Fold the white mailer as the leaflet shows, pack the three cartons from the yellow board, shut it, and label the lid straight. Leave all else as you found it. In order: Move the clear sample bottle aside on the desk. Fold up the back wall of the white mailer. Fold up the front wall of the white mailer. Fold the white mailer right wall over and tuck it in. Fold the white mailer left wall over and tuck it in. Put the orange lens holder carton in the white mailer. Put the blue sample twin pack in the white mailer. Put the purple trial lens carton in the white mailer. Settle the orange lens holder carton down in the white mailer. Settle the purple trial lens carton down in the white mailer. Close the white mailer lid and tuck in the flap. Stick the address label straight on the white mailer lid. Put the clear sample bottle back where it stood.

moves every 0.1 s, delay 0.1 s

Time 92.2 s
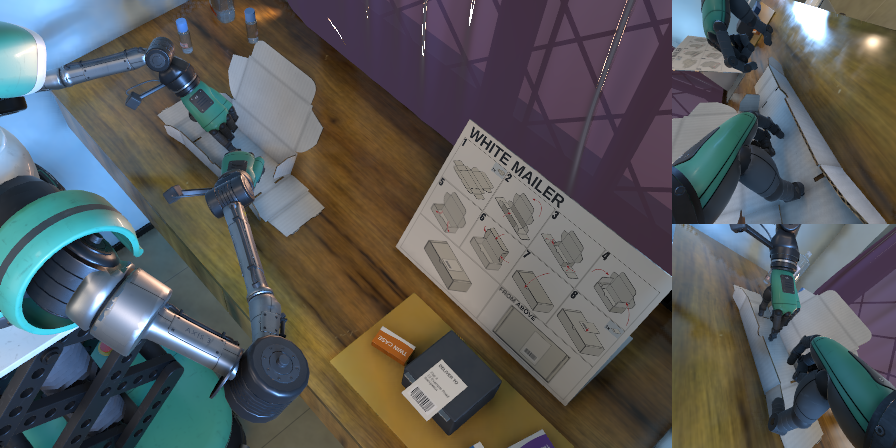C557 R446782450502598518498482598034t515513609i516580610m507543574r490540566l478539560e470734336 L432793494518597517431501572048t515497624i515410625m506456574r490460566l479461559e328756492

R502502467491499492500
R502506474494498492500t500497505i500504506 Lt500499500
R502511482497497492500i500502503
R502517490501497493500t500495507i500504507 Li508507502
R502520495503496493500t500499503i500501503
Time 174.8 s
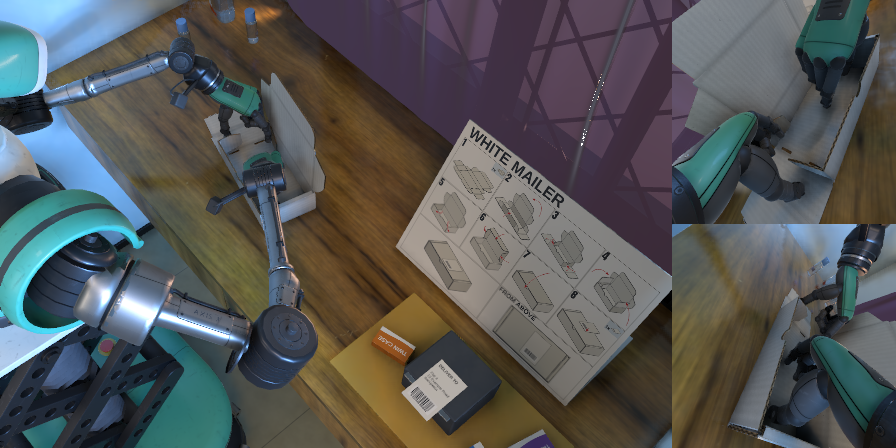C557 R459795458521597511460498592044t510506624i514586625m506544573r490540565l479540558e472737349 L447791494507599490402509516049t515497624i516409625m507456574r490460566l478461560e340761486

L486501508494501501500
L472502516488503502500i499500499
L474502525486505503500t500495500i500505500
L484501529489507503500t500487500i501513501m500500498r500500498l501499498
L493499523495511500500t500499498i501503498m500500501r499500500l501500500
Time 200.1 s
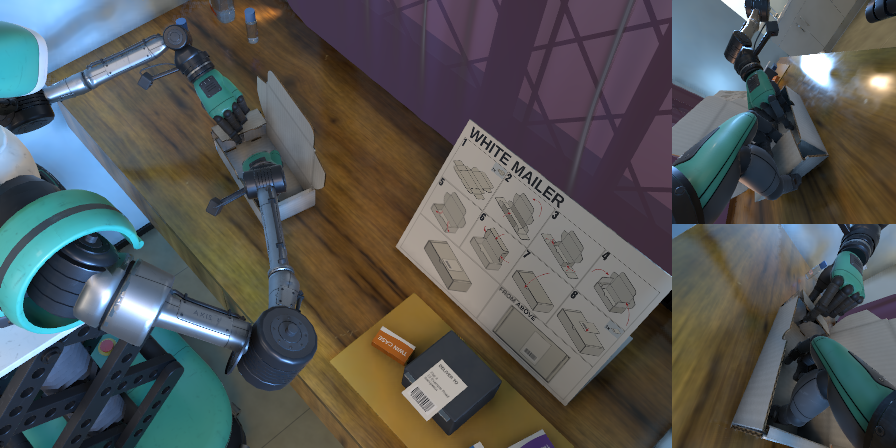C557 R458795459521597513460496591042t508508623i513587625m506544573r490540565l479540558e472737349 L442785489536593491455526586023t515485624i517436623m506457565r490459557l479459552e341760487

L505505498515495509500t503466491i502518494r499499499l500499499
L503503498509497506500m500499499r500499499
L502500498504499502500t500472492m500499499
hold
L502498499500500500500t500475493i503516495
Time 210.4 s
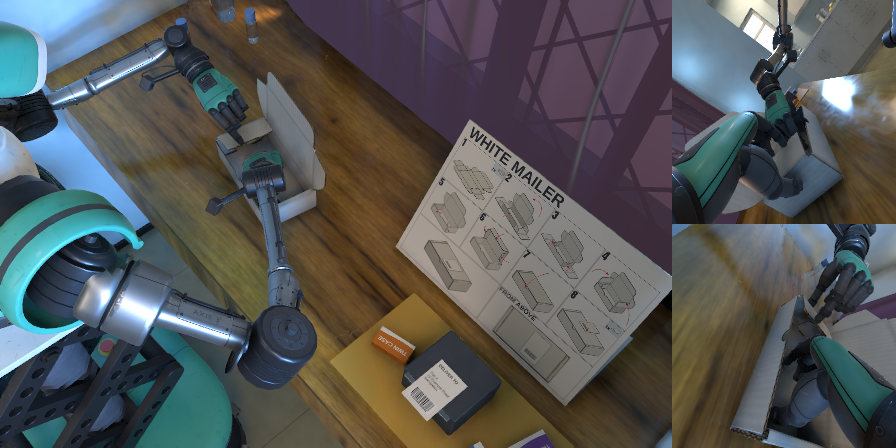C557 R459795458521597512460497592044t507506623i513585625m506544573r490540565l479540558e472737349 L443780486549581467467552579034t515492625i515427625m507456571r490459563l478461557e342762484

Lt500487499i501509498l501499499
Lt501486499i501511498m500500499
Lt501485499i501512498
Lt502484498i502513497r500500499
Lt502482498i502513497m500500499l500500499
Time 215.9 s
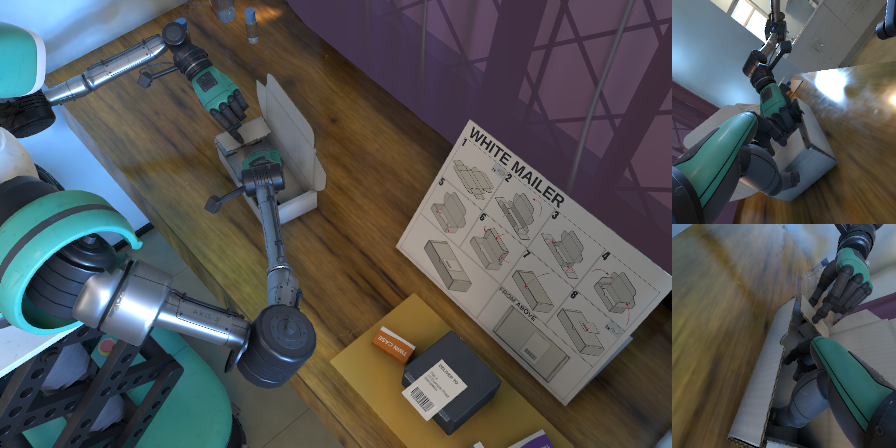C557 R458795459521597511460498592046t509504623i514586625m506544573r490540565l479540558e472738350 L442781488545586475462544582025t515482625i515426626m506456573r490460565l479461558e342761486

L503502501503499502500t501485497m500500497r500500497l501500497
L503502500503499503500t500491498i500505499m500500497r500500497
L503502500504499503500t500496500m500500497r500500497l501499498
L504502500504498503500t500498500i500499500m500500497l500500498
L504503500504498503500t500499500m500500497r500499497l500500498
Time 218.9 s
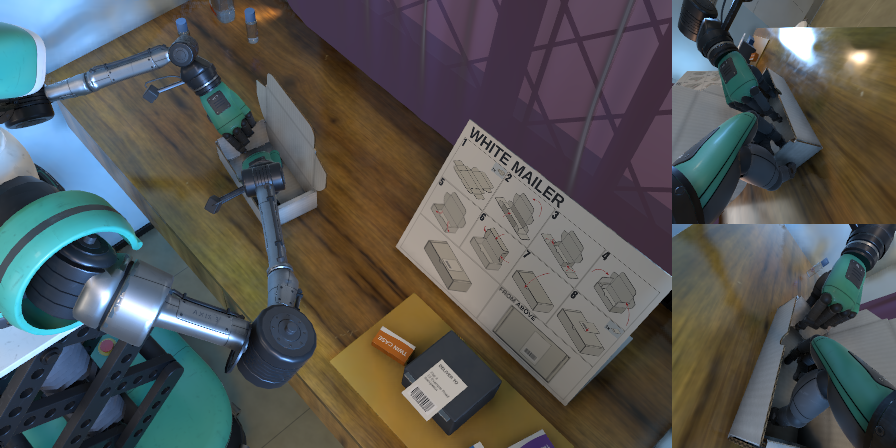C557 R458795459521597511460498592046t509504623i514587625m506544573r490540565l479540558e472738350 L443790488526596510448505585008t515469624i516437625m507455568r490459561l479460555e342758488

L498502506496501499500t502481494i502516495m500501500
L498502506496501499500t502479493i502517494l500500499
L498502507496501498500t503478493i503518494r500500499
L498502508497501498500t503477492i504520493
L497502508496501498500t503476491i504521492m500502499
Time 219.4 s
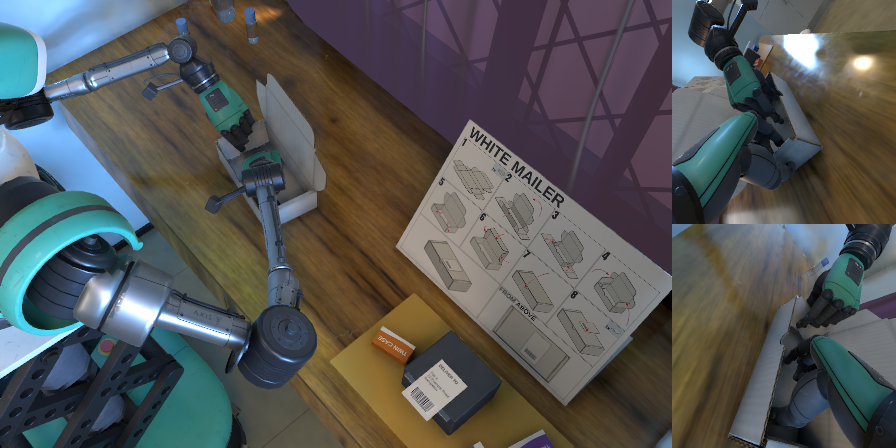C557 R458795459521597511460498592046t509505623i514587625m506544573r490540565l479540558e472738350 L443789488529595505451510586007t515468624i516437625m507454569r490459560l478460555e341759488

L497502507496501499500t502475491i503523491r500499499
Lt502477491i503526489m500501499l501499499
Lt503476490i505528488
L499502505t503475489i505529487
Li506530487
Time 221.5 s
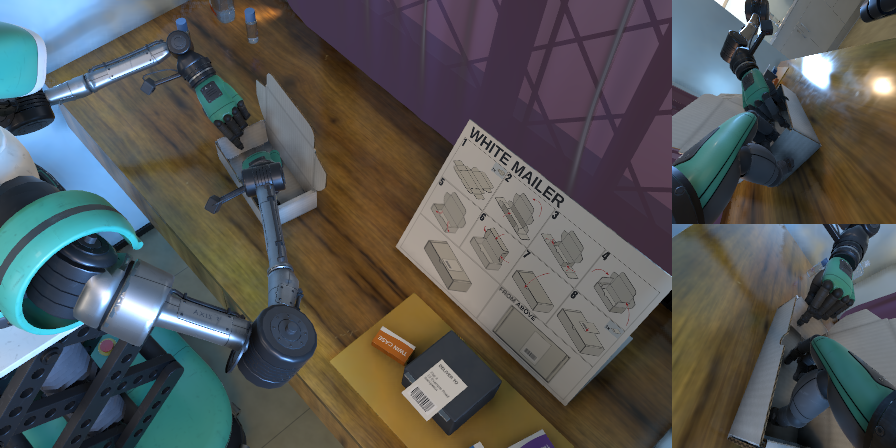C557 R458795459521597511460498592046t509504623i514587625m506544573r490540565l479540558e472738350 L442789490540591485459532585001t515462623i516436626m507454564r490457557l478458552e341760487

L500501502503499502500
L500501501507497504500
L501502499508496506500
L501502498508496506500
L501503497509497506500
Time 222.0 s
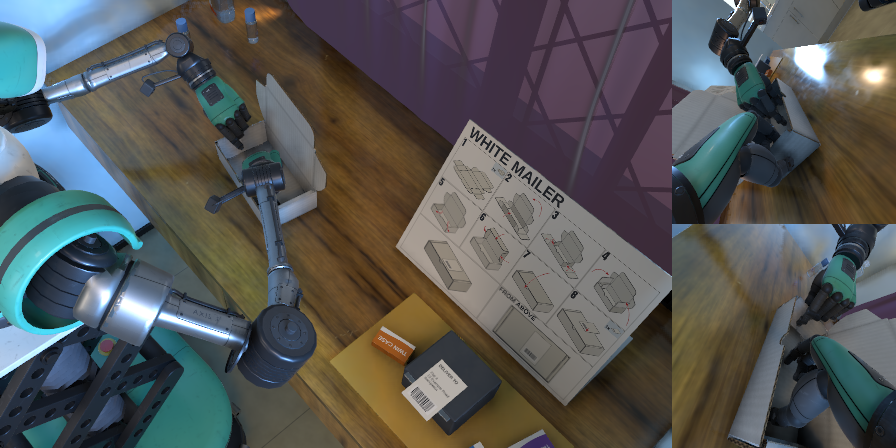C557 R458795459521597511460498592046t509504623i514586625m506544573r490540565l479540558e472738350 L442790490534594495453521586000t515461623i516438625m507454562r490457556l478458552e340760487

L501504497508497506500
L501504497507497505500
L501505497506498504500
L501506498504499503500
L501507498503499503500
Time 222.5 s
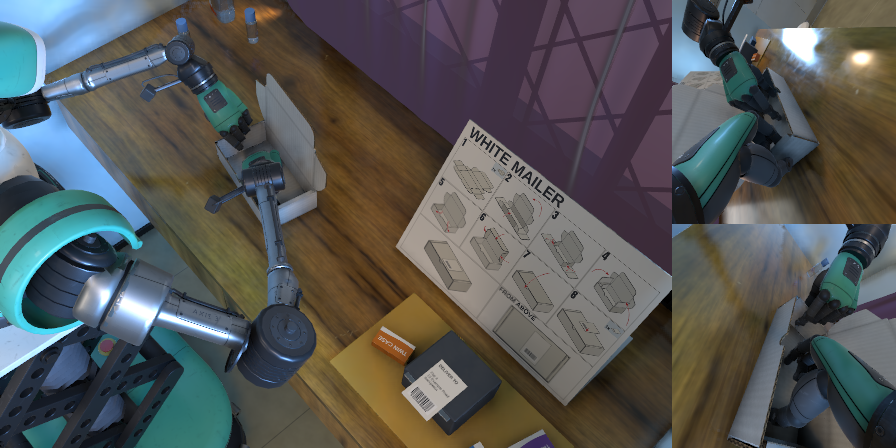C557 R458795459521597511460498592046t509503623i514586625m506544573r490540565l479540558e472738350 L442790489527596510448505585000t514461623i516440624m507455561r490457556l478458552e340759489

L501508498502499503500
L501509498502500503500i509537477m500500501l500500499
L501509498
hold
hold
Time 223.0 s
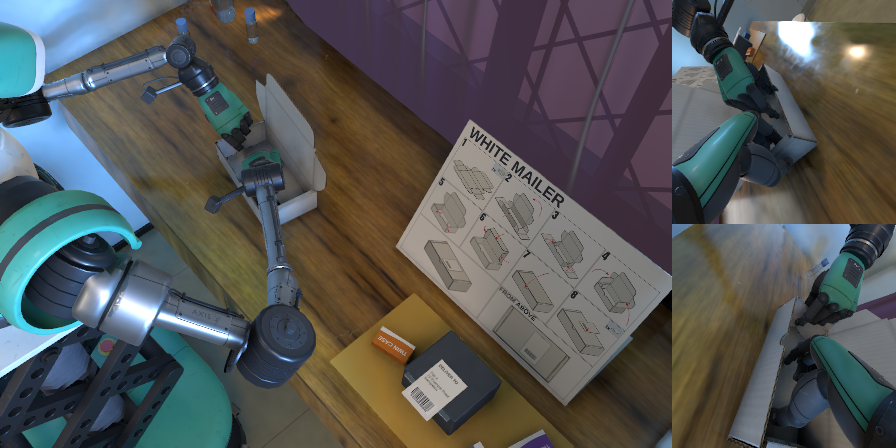C557 R458795459521597511460498592046t509504623i514586625m506544573r490540565l479540558e472738350 L442790489524596515446501584000t514461622i516442624m507455561r490457556l478458551e341758489

L502511499496500506500t507471485i506530483
L503513499494500511500t506478490i505524488
L502514499495501509500t506482493i504520491
L501514499497501505500t504482493i503516493
Lt503484494i502513495
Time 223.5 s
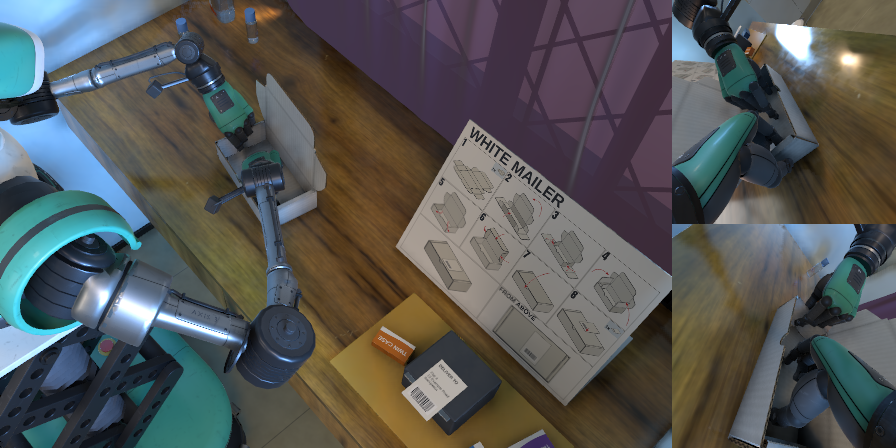C557 R458795459521597511460498592046t508504623i514586625m506544573r490540565l479540558e472738350 L442790489517598510446500584000t514462623i516443624m507454560r490457556l478458551e345757489

Lt503485495i502512496
Lt503487495i502511496
Lt503487496i502510496
Lt503488496
Lt503488497i501508497
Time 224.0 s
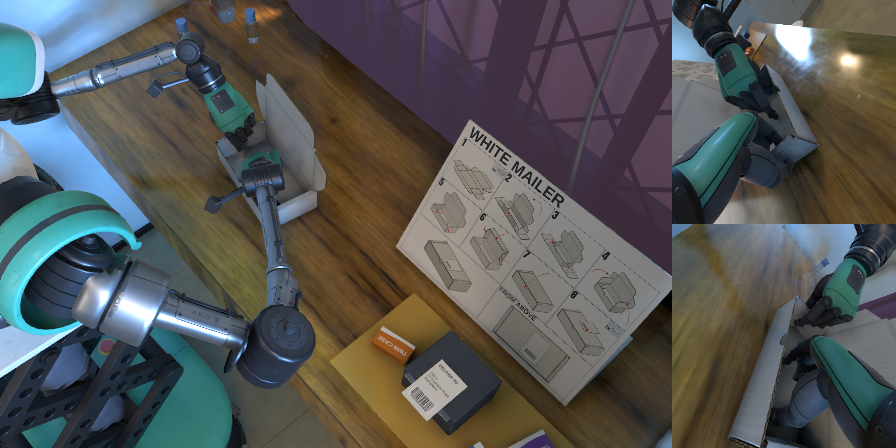C557 R458795459521597511460498592046t508504623i514586625m506544573r490540565l479540558e472738350 L442791489516598510446500584000t513463623i516443624m507454560r490457556l478458551e345757489

L501514500498500503500t503489497
L501515500497500505500i501507498
L501516501497501506500t503489497i501506498
L501517501496501506500
L502518502496500506500
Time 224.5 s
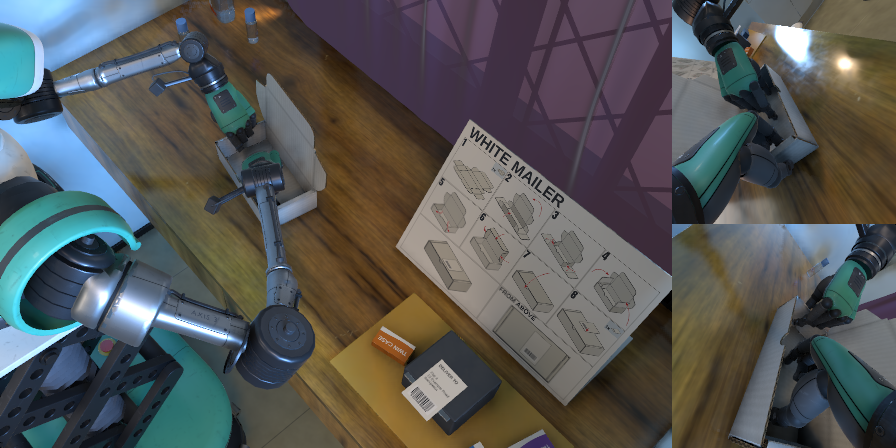C557 R458795459521597512460498592046t508504623i513587625m506544573r490540565l479540558e472738350 L442791489512599508447500585000t513465623i516444623m507455559r490457556l478458551e347756489

L502518502496500506500
L502518503496500505500
L501518503497500504500
Li500503499
Lt504488496
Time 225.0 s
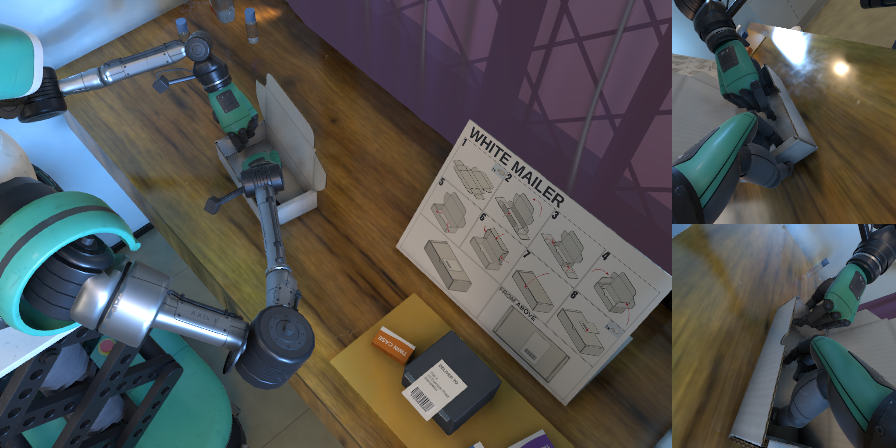C557 R458795459521597512460498592046t508505623i513587625m506544573r490540565l479540558e472738350 L442791488508600506447499585001t512466624i517446623m507455558r490457556l478458551e350755489

hold
hold
L502513503
L501509503i501505498m500500502
L501507503498500501500t501496499i500502499
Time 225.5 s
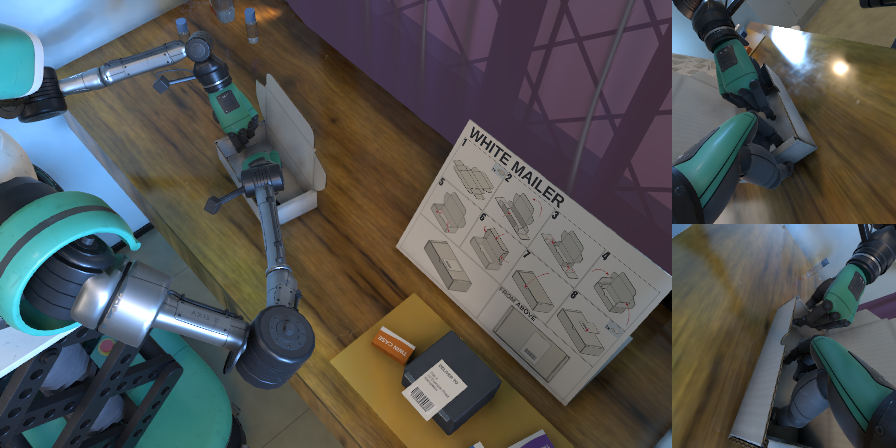C557 R458795459521597512460498592046t508504623i513587625m506544573r490540565l479540558e472738350 L442791488507600506447499585001t512466623i517445623m507455559r490457556l478458551e350755489

L501505502499500499500t500501500i500499500m500501500
L501504502500500497500t500502500m500501500
R503519498 L501504501502500495500t500502500i500498500
R503516498 L500503501503500493500t500502500i500497500
R503511497 L499503501503500493500t501507500i499492501m500501504r500501502l500501501
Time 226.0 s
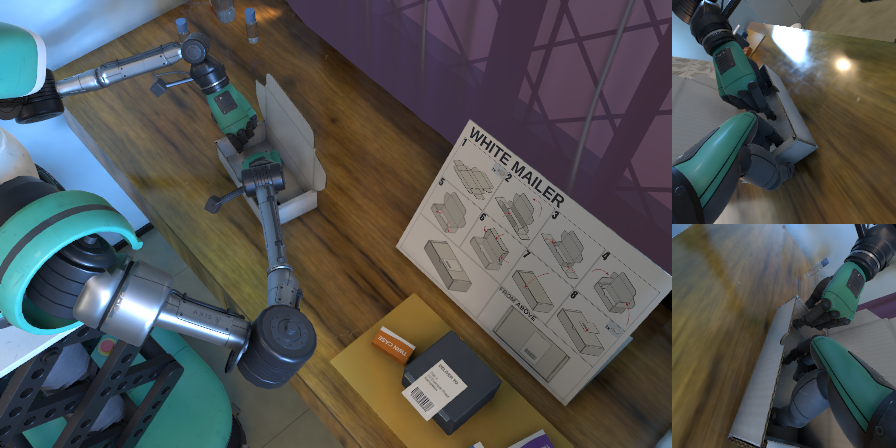C557 R458795459521597511460498592046t508504623i514587625m506544573r490540565l479540558e472738350 L442791488513599509447499585004t512468624i517444623m507455559r490457556l478458551e347756489

R503505497 L499502501503500493500t502508501i499491502m499502510r500500504l501503503
R503497498 L499499501504500493500t502504501i499494502m499502511r500502506l501502505
R504478497501499502500 L499482500t501505500i499492501m499502513r500500504l501501503
R505459496m500500501r500500502l500500501 L498463501500499498500t501501500i499496501m500499513l501500502
R503452494501503502500 L495456506498496500500t501505500i500493500m500498507r500502504l500500502
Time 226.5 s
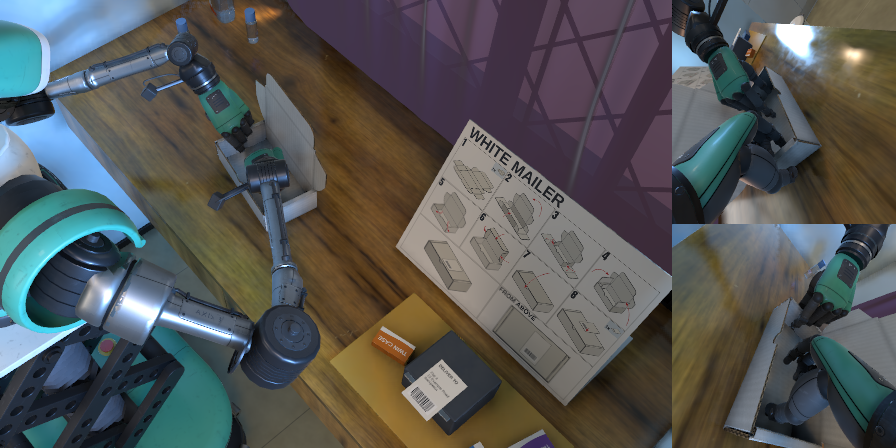C557 R460789458519598511460497591043t515507624i515586625m506544573r490540565l479540558e473736348 L442786489523596514447500585016t514476624i515432625m506458571r490458562l478461555e341758489

R499457493501508503500t500503500i500498500m500500501r500500501l500499502 L490465510495492501500t501504500m500498502r500502504
R496464491501513504500t500504500i501496500l500499501 L484477516493488502500i500496500m500500499l500500502
R496470488501515505500t500514499i501486499m500500498r500501498l501500499 L481484520491485502500m500500498l501500502
R501478478501514506500t500503500i500497500m500500501r500501500l501500500 L479487522491483503500
R509485468501513506500t500509499i500491499m500500499r500500499l501500499 L479487521491483503500l500500502
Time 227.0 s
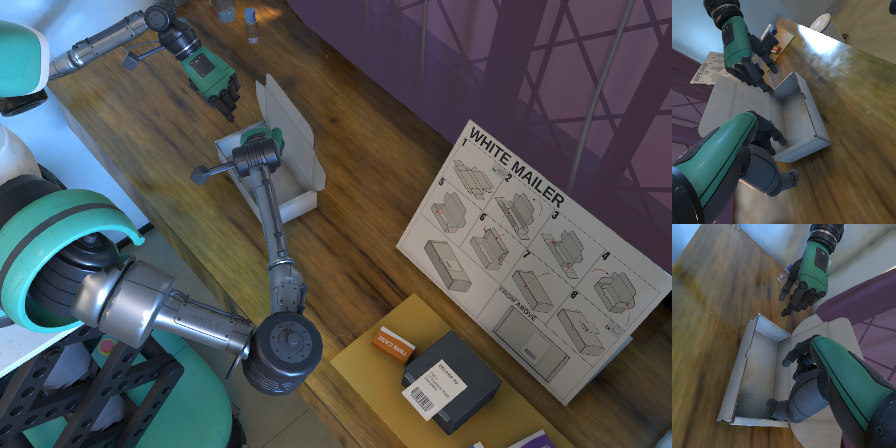C557 R459769453515598511478493597030t515515624i516578625m506544573r490540565l479539559e475728343 L435771496519598507432507572024t515480624i515426625m506456575r490460566l479461558e337754493

R517491459502511506500t500499500i500502500m500500501r500500501l500500501 L479487521491483503500
R521496454502510506500i500498500 L479488521491484503500l500500501
R523498451502509507500t500499500i500499500 L478488522491484503500
R523498451502508507500t500507499i500492499m500500499r500500499l500500499 L479489520492484503500
R523498451502508506500t500501500i499500500m500500501r500499500l500499500 L487493513495490502500
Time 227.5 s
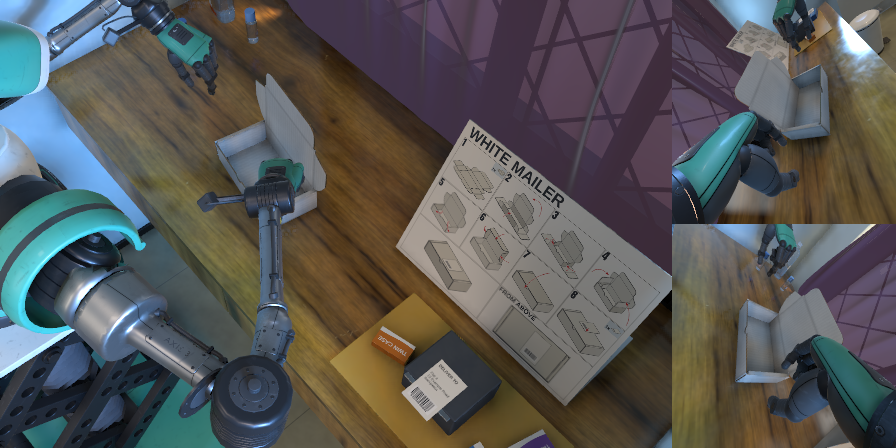C557 R468765430506599513498488599028t515517624i515575625m506543574r490541566l479539560e467711319 L423764507513599496413513547024t515480624i515426625m506456574r490460566l478461559e328753495

R522498454502508506500t501510499i501491499m500500499r500500499l500500499e468457471 L495498505
R515499470501506504500t500499501i500502501m500500501r500500501l500500501
L501500500500500500500
hold
R500501501
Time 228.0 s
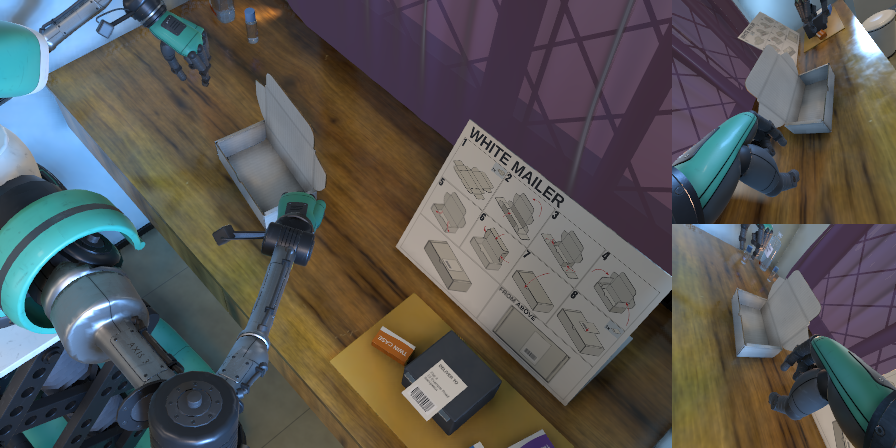C557 R475764415501599515508485599023t515520624i515573625m506543574r490540566l478539560e455693307 L421763509512599494410514542024t515480624i515426625m506456574r490460566l478461559e325752496

hold
hold
L499500499
L498499498
hold
hold
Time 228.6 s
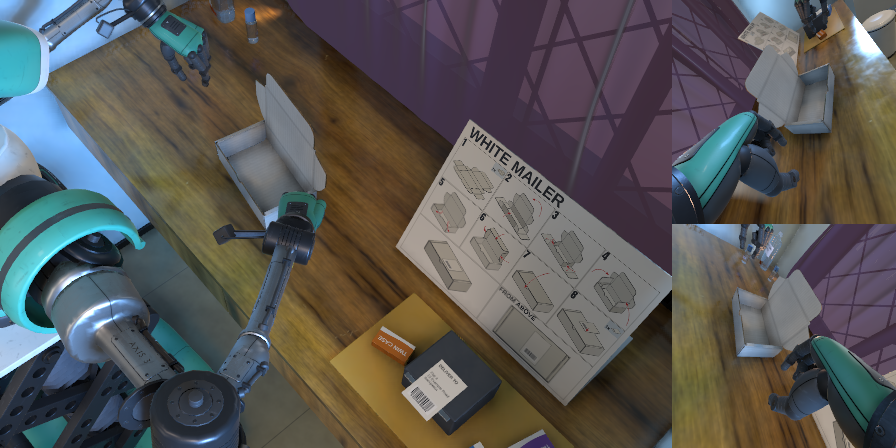C557 R475764415501599515508485599024t515520624i515574626m506543574r490540566l478539560e455693307 L421763508512599494410514542024t515480624i515426625m506456574r490460566l478461559e325752496

hold
L499500500
L498500502 B500499499
L497500503 B499497499
R500500499 L497500504500499500500 B499496498
L496500505 B499495498
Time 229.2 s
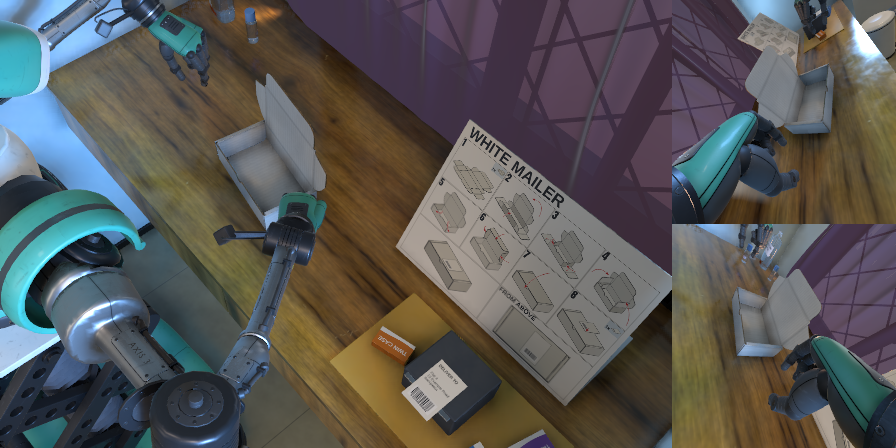C557 R475764414501599514508486599024t515520624i515574626m506543574r490540566l478539560e455693306 L420763509512599494410514542024t515480624i515426625m506456574r490460566l478461559e324752495

L494500507 B499494497
L492501509 B498492497
L491500509500499500500 B498491496
L490500510 B497490495
L490499511500499500500 B497489495
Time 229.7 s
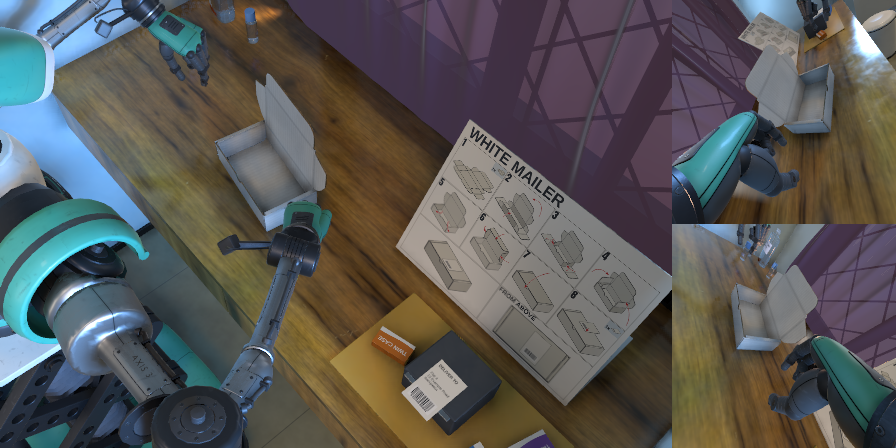C557 R477764409501599515509485599024t515520624i515574626m506543574r490540566l478539560e456693302 L420763509513599494410514541024t515480624i515426625m506456574r490460566l478461559e325751493

L489500513500499500500 B497488495
L488500514500498500500 B497487494
L487500515 B496487493
L486500515500499501500 B496486493
L485499516500499500500 B496485493
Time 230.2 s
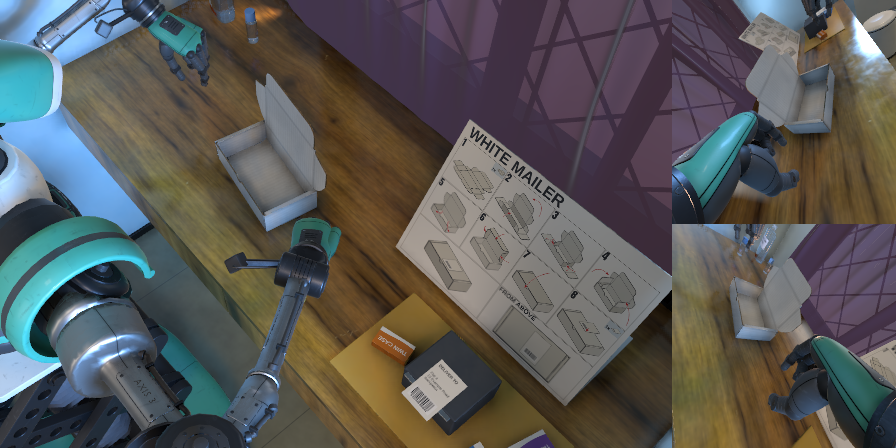C557 R481765401501599515511485598024t515520624i515574626m506543574r490540566l478539560e457693294 L420763509513599494410514541024t515480624i515426625m506456574r490460566l478461559e326750488

L485500517500498500500 B496484493
L485500518 B496484493
L484500518 B496483492
L483500518500498500500 B496483492
L483500518 B496483492
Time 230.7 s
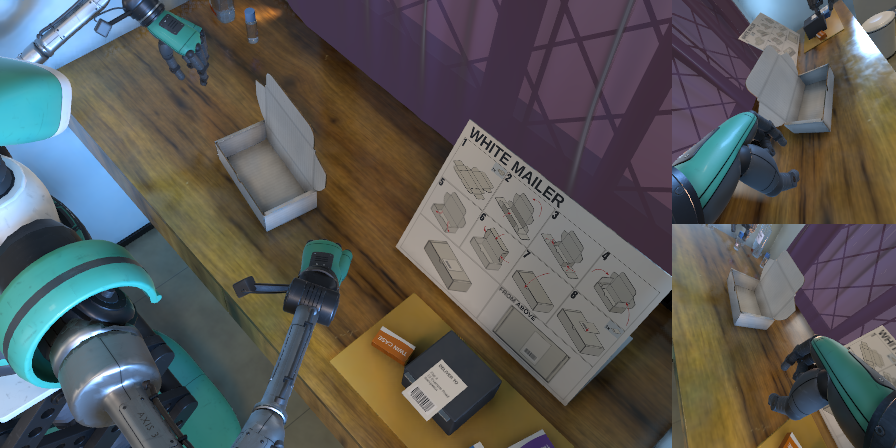C557 R486764390501599514514485598024t515520624i515574626m506543574r490540566l478539560e459693284 L420763509513599494410514542024t515480624i515426625m506456574r490460566l478461559e329748483

L484500518500498500500 B496483492
L484500519 B495482492
L484500519500498501500 B495483493
L484499518 B496483493
L484499517500499500500 B496484492
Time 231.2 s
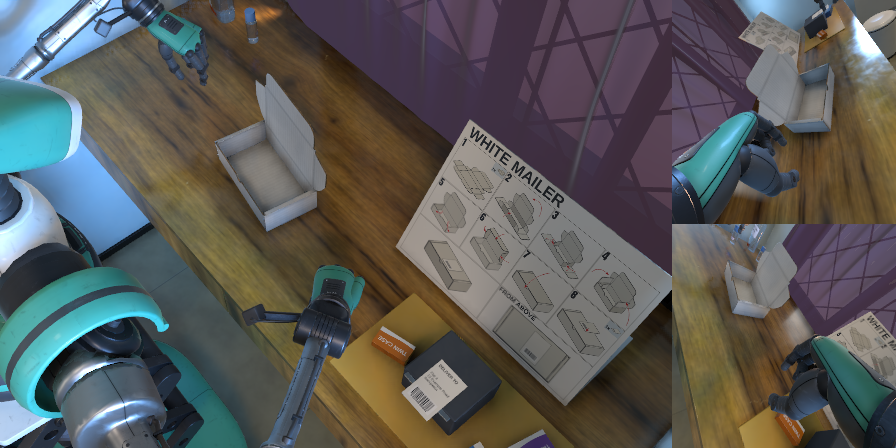C557 R490764378502599515517485597024t515520624i515574626m506543574r490540566l478539560e460693274 L420763509512599494410514541024t515480624i515426625m506456574r490460566l478461559e333746476

L485500518500498500500 B496484492
L485500516 B496484493
L485500516 B496485493
L486500515500499500500 B496486493
L487500514500498500500 B497487494
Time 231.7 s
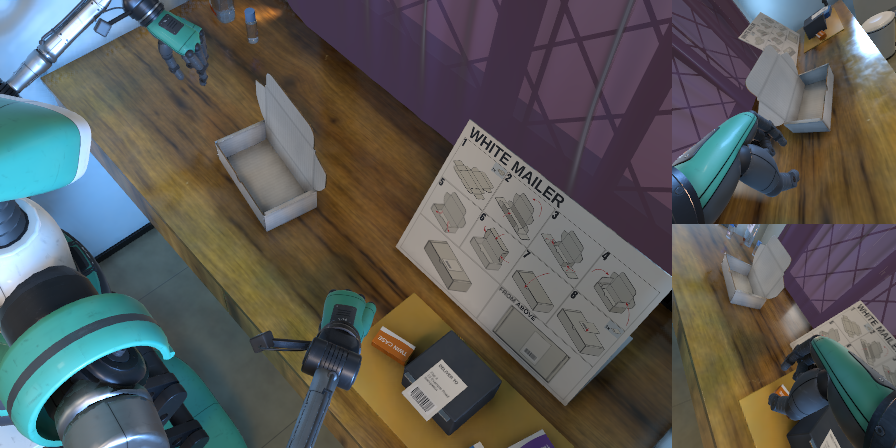C557 R494765368502599515519485597024t515520624i515574626m506543574r490540566l478539560e462693264 L420763509512599493410514542024t515480624i515426625m506456574r490460566l478461559e337743471

L488500514 B497487495
L490500513 B497488495
L490499511501499500500 B497489495
L491499509 B498491496
L492500509500499500500 B498492496
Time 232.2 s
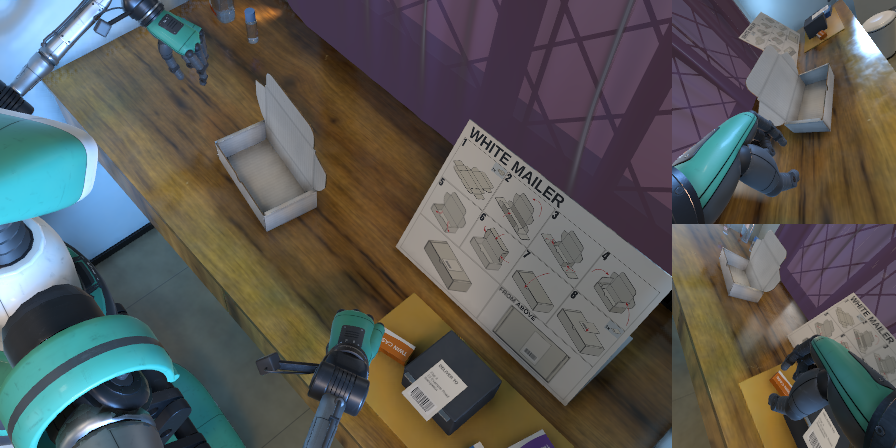C557 R497765360502599514521485597024t515520624i515574626m506543574r490540566l478539560e462693256 L420762509513599494410514541024t515480624i515426625m506456574r490460566l478461559e341741466

L493501508 B498493496
L495500507 B498494497
L496499504 B499496498
L497500503 B500497499
L498501502
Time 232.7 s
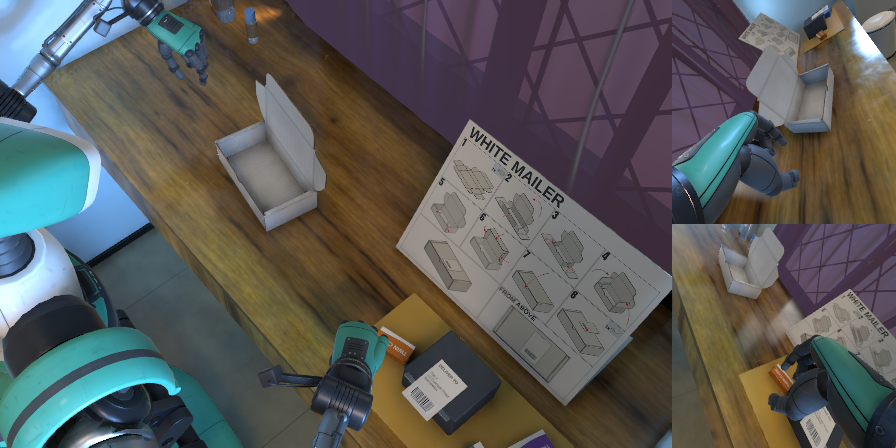C557 R498764355503599514522485596024t515520624i515574626m506543574r490540566l478539560e463693252 L420762509513599494410514542024t515480624i515426625m506456574r490460566l478461559e343740464

L499500502500499500500
hold
hold
hold
hold
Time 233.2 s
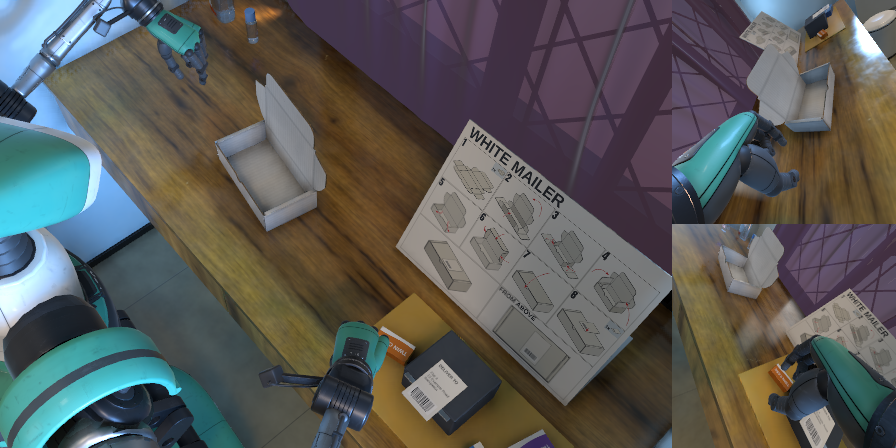C557 R498764355503599514522485596024t515520624i515574626m506543574r490540566l478539560e463693251 L420763510513599494410514541024t515480624i515426625m506456574r490460566l478461559e343740464

R508505510496506498500t500499500i500501500
R517511520493512495500t500498500i500502500
R523513525492515493500t500495500i500505500
R525512525492515493500t500498500i500502500
R525511525492516493500t500494500i500506500
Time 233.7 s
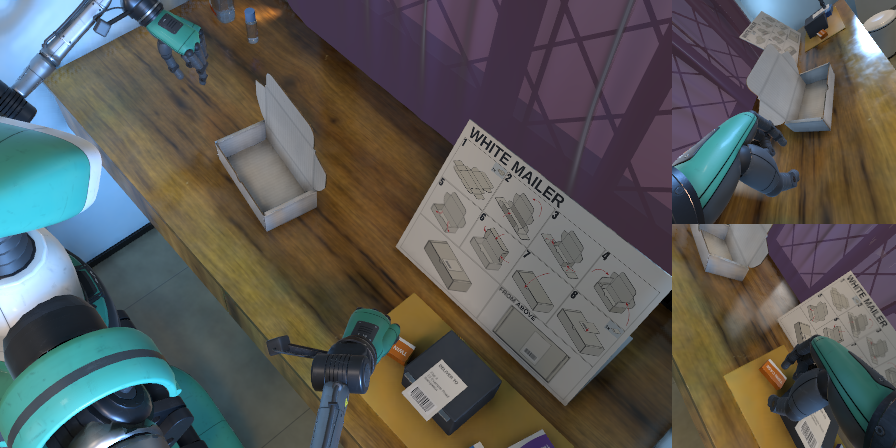C557 R506769362510599504536493593028t515517624i515577626m506543574r490540566l478539560e471702256 L420763510513599494410514541024t515480624i515426625m506456574r490460566l478461559e343740464

R524512525492516492500t500498500i500502500
R523512525492516492500t500495500i500504500
R521512524492514493500
R514507516494509495500
Rt500499500
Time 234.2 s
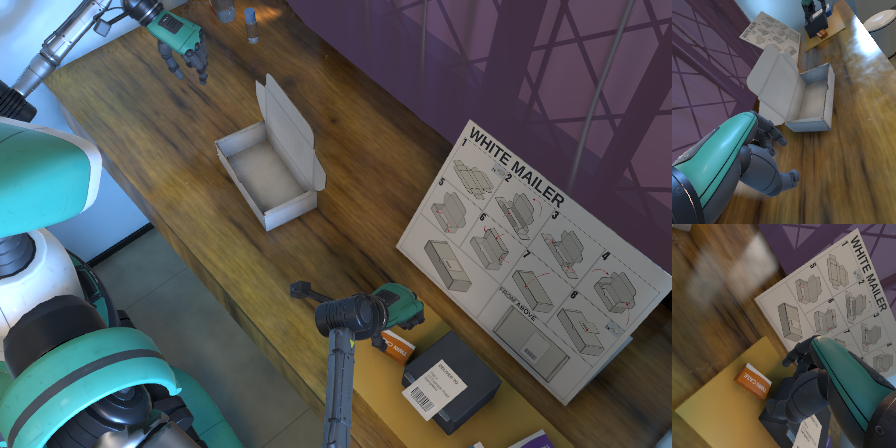C557 R518775374520597486558500581036t515512624i515581626m506543574r490540566l478539560e484724274 L420763510513599494410514541024t515480624i515426625m506456574r490460566l478461559e343740464

hold
hold
R500516500
R500532501500499500500e498506501
R500539500
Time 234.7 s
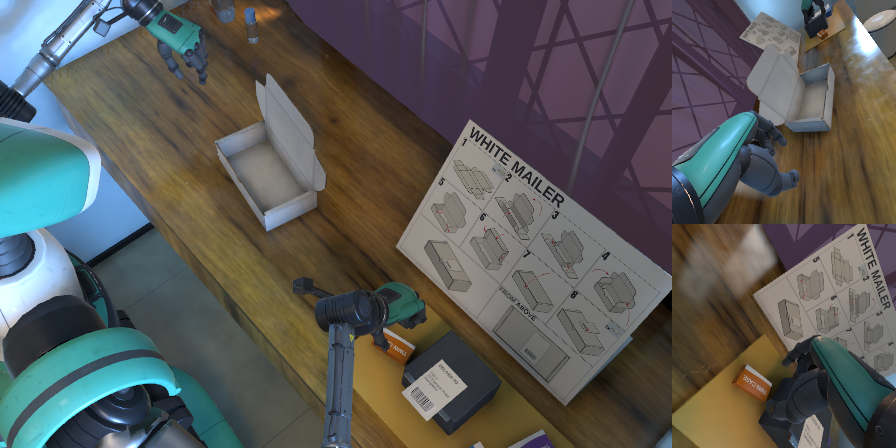C557 R518779375521597484559500581037t515511624i515582626m506543574r490540566l478539560e484727277 L420763510513599494410514541024t515480624i515426625m506456574r490460566l478461559e343740464

R500534499
R499527499
R499518500
R500509500
hold
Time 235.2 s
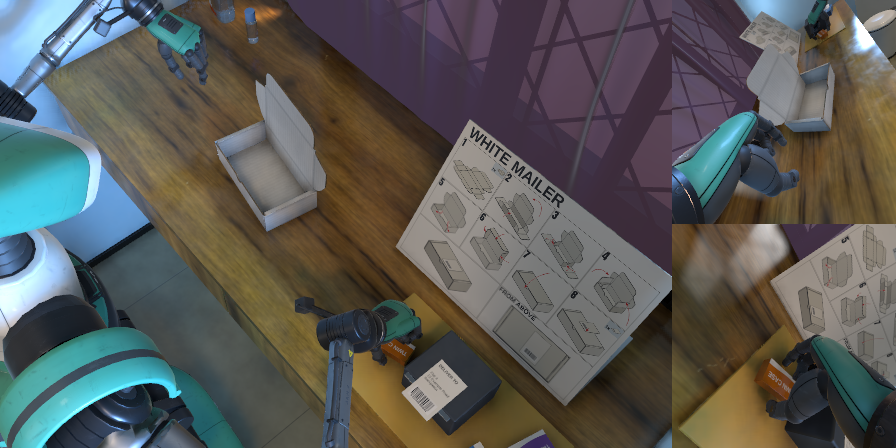C557 R518794375521597484559500581037t515511624i515582626m506543574r490540566l478539560e483732278 L420763510513599494410514541024t515480624i515426625m506456574r490460566l478461559e343740464

hold
R500501499500499500500t500503500i500497500
Rt500505500i500495500
hold
Ri500495500
R501501500t500504500i500495500
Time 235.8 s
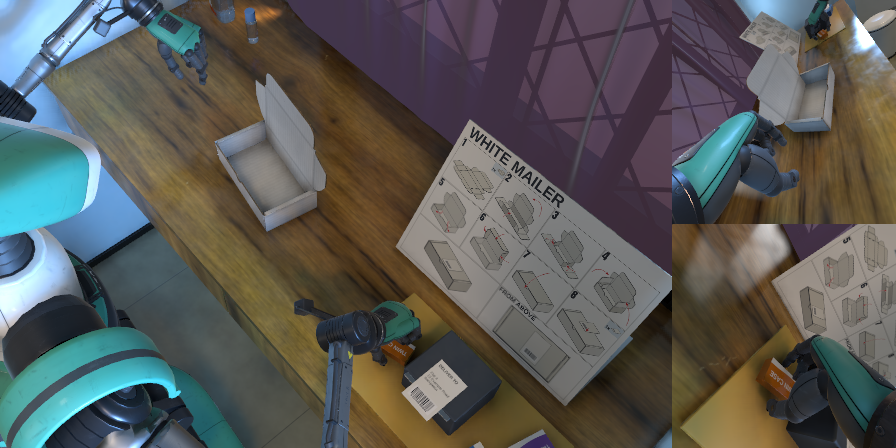C557 R518794374521597485558500582033t515513625i515579626m506543574r490540566l478539560e483732278 L420763510513599494410514541024t515480624i515426625m506456574r490460566l478461559e343740464

Rt500504500i500495500
Rt500504500i500494500
Rt500505500i500494500
Rt501505500i501494500
Rt501505500i501493500
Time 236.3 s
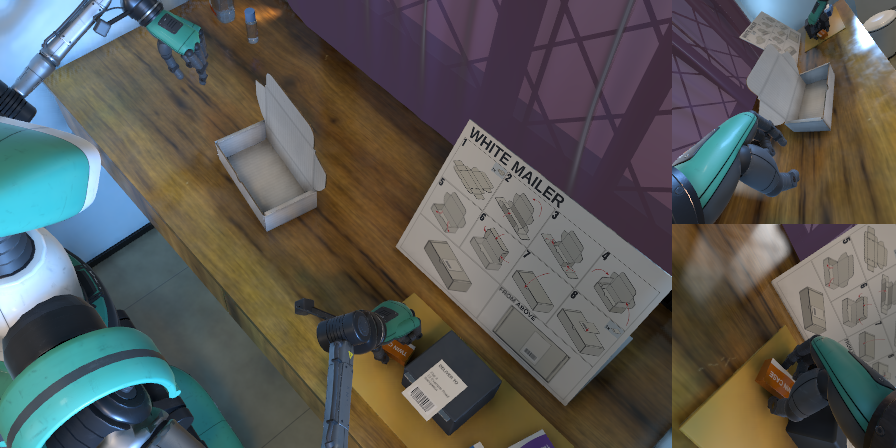C557 R518794375521597485558500582028t514517625i515575626m506543574r490540566l478539560e483732278 L420763510513599494410514541024t515480624i515426625m506456574r490460566l478461559e343740464

Rt501505500i500492500
Rt500505500
Rt500505500i500491499
Rt500506500i501490499
Rt501502500i501494499
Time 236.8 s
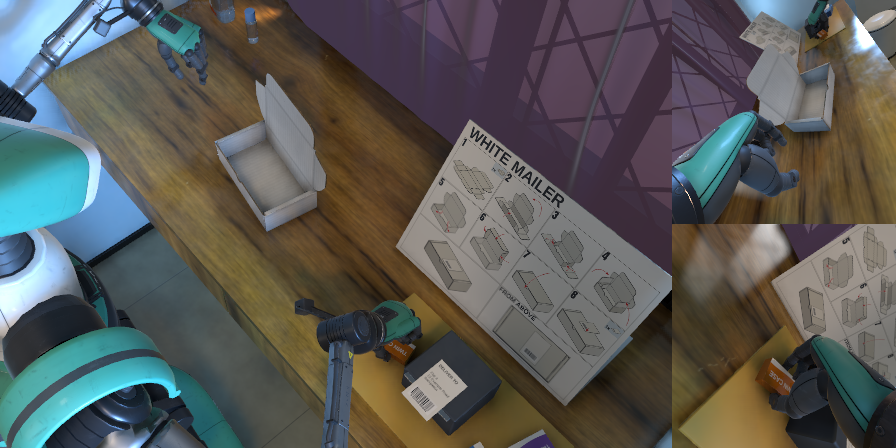C557 R518794375521597485558500582020t514521625i514569626m506543574r490540566l478539560e483732278 L420763510513599494410514541024t515480624i515426625m506456574r490460566l478461559e343740464

Rt501508498i502489497m500500499r500500499l501500499
Rt502515496i503483495m500500497r500500497l501500497
Rt502520495i503480494
Rm500500497r500500497l501500497
Rm500500497r500500497l501500497
Rm500500497r500500497
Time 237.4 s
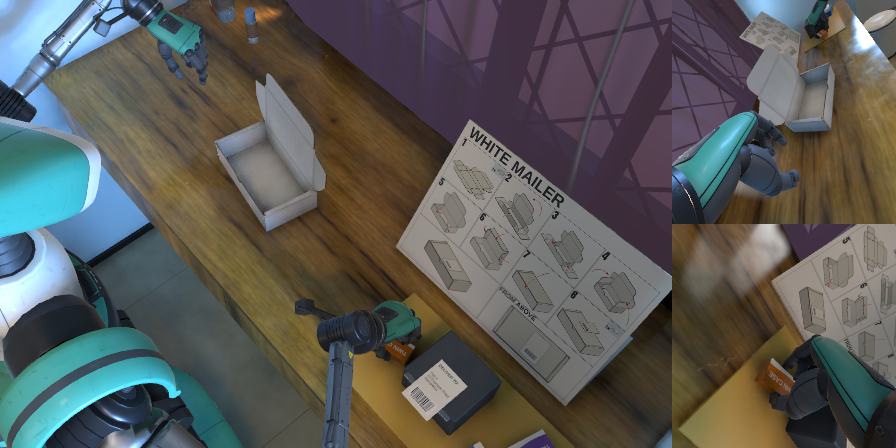C557 R518794375521597485558500582018t515522624i515567626m506543571r490540563l479539557e483732278 L420763510513599494410514541024t515480624i515426625m506456574r490460566l478461559e343740464

Rm500500497r500500497l500500498
Rt502518496m500500497r500500497l500500498
R500497499
R500479499m500500497r500501497l500501498
R500459501t501516497i502484496m500500497
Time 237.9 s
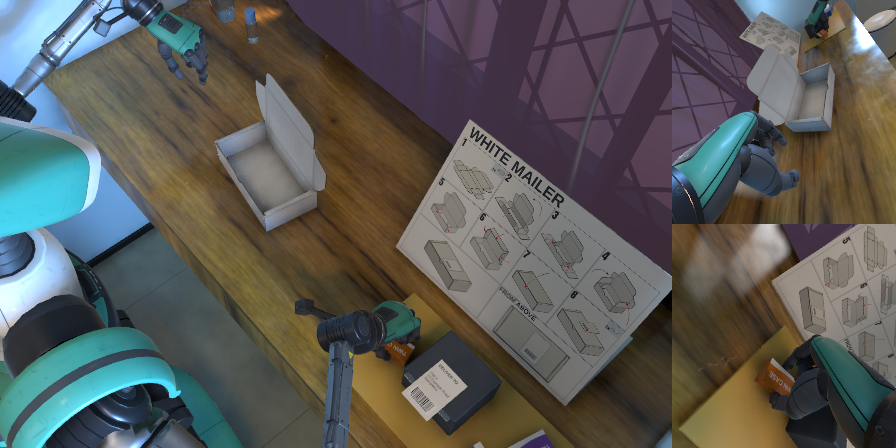C557 R518794374521597485558500582018t515522624i515567626m506544567r491540559l479539553e483732278 L420763510513599494410514541024t515480624i515426625m506456574r490460566l478461559e343740464

R496451505500499500500t501515497i502486496
R491456510500496500500t501517496i502485496m500501498r499501499l500501499
R485468519500492500500t502519496i503483495
R479479528500488500500t501517496i502484495r499501499l500501499
R472489536500485501500t501511498i501490498m500501499r500501499l500501499e510508526
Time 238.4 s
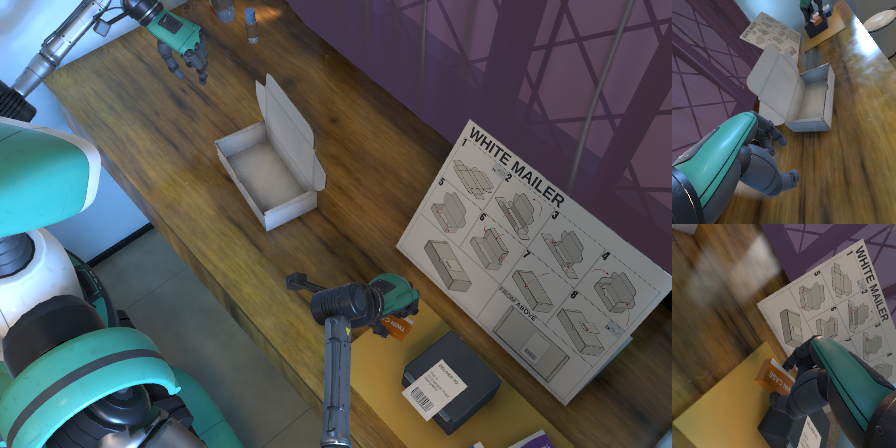C557 R515773379522597486553499585019t515522624i515567626m506544563r490541557l479541552e486727279 L420763510513599494410514541024t515480624i515426625m506456574r490460566l478461559e343740464

R468494540500483501500t501509498i501491498r500502499
R467496542500483500500m500500501r500501500
R467497542500483500500m500500501
R467497542500482500500l500500501
R467497542500482500500t501510498
